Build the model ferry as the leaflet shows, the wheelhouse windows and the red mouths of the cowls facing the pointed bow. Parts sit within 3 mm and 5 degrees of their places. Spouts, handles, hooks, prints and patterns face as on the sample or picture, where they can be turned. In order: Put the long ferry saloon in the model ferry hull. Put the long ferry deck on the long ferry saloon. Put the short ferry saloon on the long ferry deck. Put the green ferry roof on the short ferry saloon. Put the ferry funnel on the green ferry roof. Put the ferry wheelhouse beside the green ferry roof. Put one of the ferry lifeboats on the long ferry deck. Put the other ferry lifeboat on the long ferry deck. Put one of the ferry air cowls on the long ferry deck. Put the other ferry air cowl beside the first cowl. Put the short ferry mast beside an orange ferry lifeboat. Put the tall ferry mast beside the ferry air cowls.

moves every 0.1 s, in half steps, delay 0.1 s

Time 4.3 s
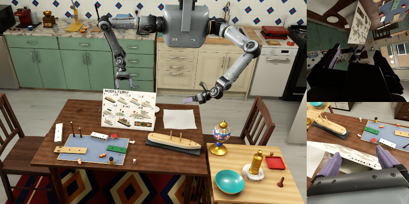C534 R448767698521559422407488466094e413656743 L562757642422552535443465425094e661667660

hold
R500494500
R500484500
R500478500
R500478500
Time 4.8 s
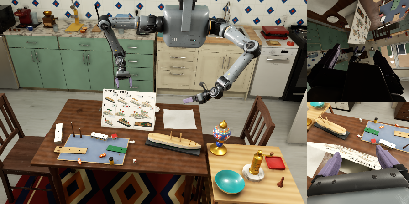C534 R448764698521559422407488466094e413654741 L562757642422552535443465425094e661667660

R500484500
hold
hold
hold
B500497503
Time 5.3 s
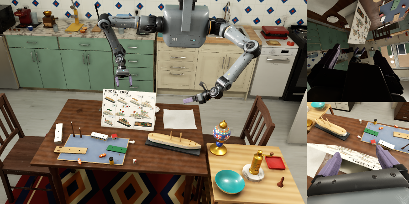C534 R448762698521559422407488466094e413652740 L562757642422552535443465425094e661667660

B499490510
B497480519
B496469528
B495460536
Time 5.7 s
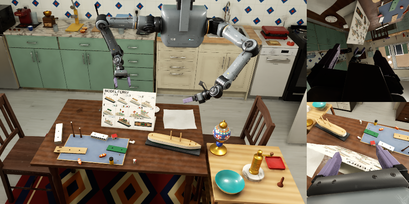C534 R443763694525559423409488461094e405652733 L560757644420552530447465422094e657667667

B495453544
B495446550
B495441556
B494437559
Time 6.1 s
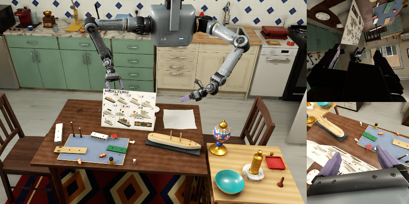C534 R427762677538559429417488446094e386652713 L551757648416552516462465414094e645667686

B494434561
B494434562
B494435561
B495437559
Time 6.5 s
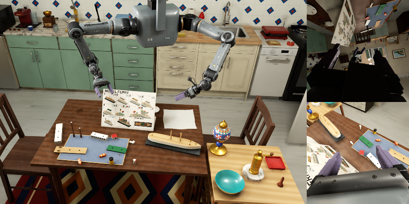C534 R415762659549559436427488433094e367652684 L542757651415552502477465409094e626667706

B495441555
B495447550
B495454543
B496462536
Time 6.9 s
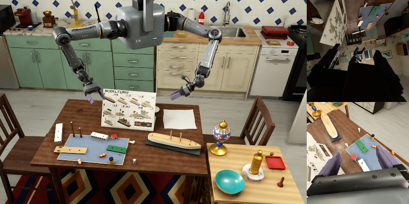C534 R406762638560559445440488421094e355652657 L533757653416552487492465407094e608667720

B497471528
B498481519
B499492509
hold
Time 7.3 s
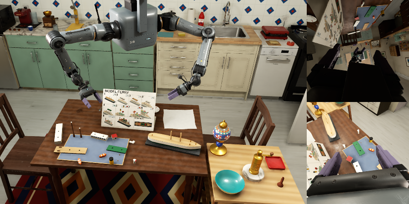C534 R405762632562559448444488418094e352652646 L530757653416552483497465406094e600667724

hold
hold
hold
hold
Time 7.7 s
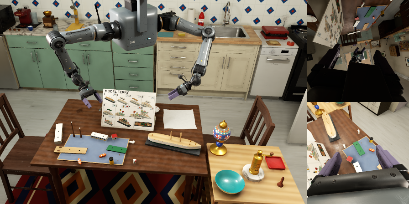C534 R405762633562559448443488418094e352652647 L531757653416552483497465406094e601667724

R498500499500500500478
R483504501 L496498499
R466510501502504501500 L492496499499500502500
R445516501503510503500 L484494497499502504500
R426522501506514506500 L478492497498502506500
